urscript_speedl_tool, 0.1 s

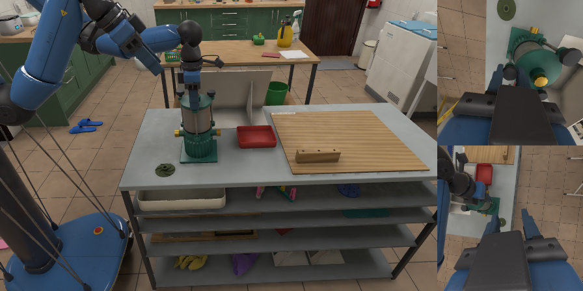R -161 232 656, 54 82 17, 30 0 -95, 49. L -86 421 811, -1 100 0, -5 0 100, 30. Base. Camera 682, -1 59 80, 100 1 0

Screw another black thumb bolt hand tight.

speedl(in_tool([0.000, 0.000, 0.000, 0.00, 0.00, 0.00]), a=5) # right
rq_move(123) # right
speedl(in_tool([0.000, 0.000, 0.000, 0.00, 0.00, 0.00]), a=5) # left
rq_move(138) # left
set_base([0.000, 0.000, 0.00])
